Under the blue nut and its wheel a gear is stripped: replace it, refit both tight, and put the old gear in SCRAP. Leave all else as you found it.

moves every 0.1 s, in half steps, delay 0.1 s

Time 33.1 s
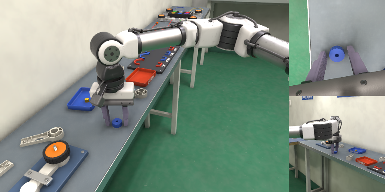C534 R476606371500600500400500505042e560551402

R500468500
R490444489500500500531
R473428472e467460478
R452430449e444456463
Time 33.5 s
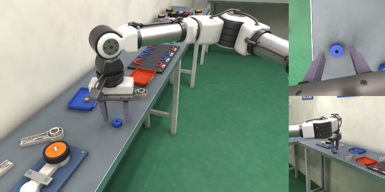C534 R475600370500600500400500505056e559549402

R437450431e424466449
R426468418e414484440
R420478414e411488430
R419482412e414488423
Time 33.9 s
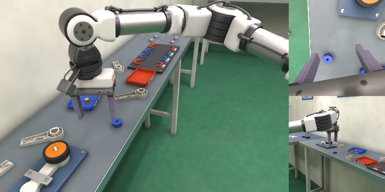C534 R463589357500600500400500505073e545542392

R419488412
R430508425
R452542449
R473558474
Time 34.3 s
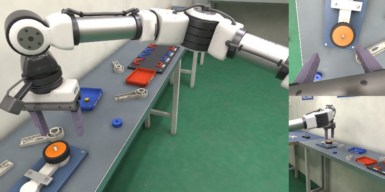C534 R448587340501600500400501505073e529542376

R490552489e492520495
R497532499
hold
hold
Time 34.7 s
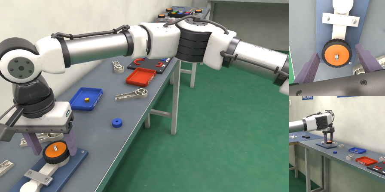C534 R444597337500600500400500505073e526546374

R500500500
R500500500500500500460
R500500500500500500460
R500500500500500500460
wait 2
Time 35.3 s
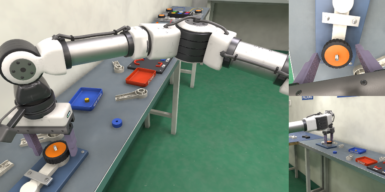C534 R444597337500600500400500505066e526546374

R500500500500500500460
R500500500500500500490
R500500500500500500490
R500500500500500500490
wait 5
R500486500
R500470500
R500456500
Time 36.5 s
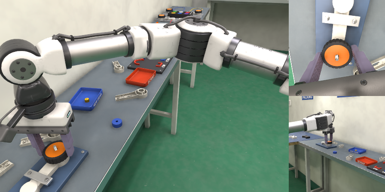C534 R444597337500600500400500505057e526546374

R502454506
R514466533
R528484566e537490544
R537504591e552498560
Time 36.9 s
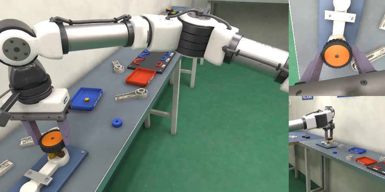C534 R445588339500600500400500505057e527543374

R539518596e554508561
R540538592e553520557
R537552584e548528551
R526564559e534530535
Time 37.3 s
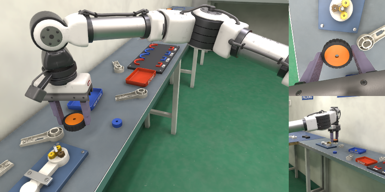C534 R453591358500600500400500505057e538544387

R512564532
R503554509
R501534502
R500516500
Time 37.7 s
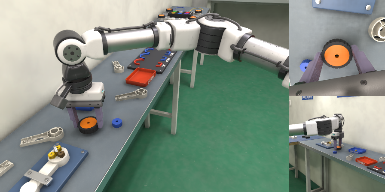C534 R456604366500600500400500505057e542550392

hold
hold
R500502500500500500516
hold
hold
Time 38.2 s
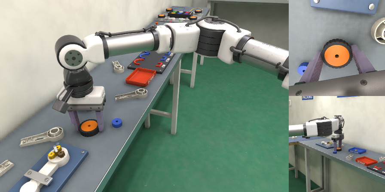C534 R457606366500600500400500505057e542551392

hold
R500500500
hold
R500494500
R500488500
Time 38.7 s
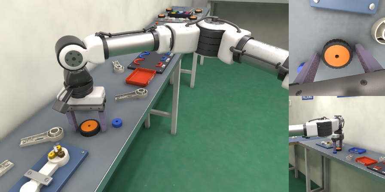C534 R457606366500600500400500505073e543551392

R500478500500502500500
R500468500500506500500
R498458494500520500463
R495450485500540500500e491466488
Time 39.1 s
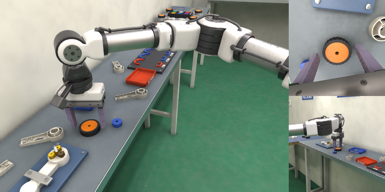C534 R457602366500600500400500507073e543550392

R491452469500560500500
R489458457500574500500
R485470448500584500500e476480475
R483476442500590500500e472478470
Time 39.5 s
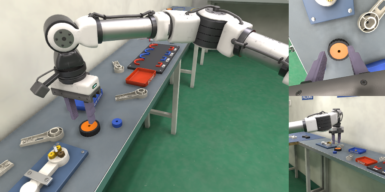C534 R455593361500600500410500543037e540544388

R483482440500596500500e474480469
R483484440498598501500e474484469
R483488440498596501500e473482467
R483490442500592500500e472486465
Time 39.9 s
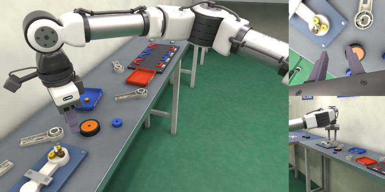C534 R452588349500600500454500589036e534540382

R485494448500586500500e476488468
R488502455500580500500e482492475
R491508469500564500500e487496481
R496512482500546500500e492500490
